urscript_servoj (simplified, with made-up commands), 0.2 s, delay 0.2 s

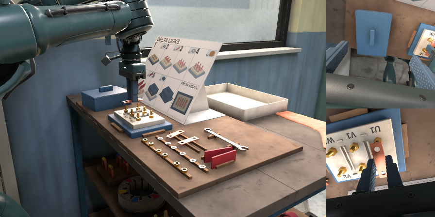R joints 98 -12 -107 59 -73 79 -112, 475 118 97, 0 -1 -100, 0 100 -1, 18. L joints 107 52 -88 84 -81 106 -147, 498 321 266, 0 0 -100, 0 -100 0, 110. Torso joints 388. Base. Camera 79 -711 355, 50 81 -31, 85 -53 0
right: servoj([1.7170, -0.2068, -1.8725, 1.0365, -1.2805, 1.3706, -1.9514])
right: rq_move(212)
left: servoj([1.8754, 0.9061, -1.5428, 1.4580, -1.4096, 1.8565, -2.5633])
left: rq_move(0)
set_torso([0.388])
set_base([0.000, 0.000, 0.0000])

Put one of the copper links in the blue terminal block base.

right: servoj([1.7077, -0.2072, -1.8786, 1.0381, -1.2873, 1.3594, -1.9448])
right: rq_move(223)
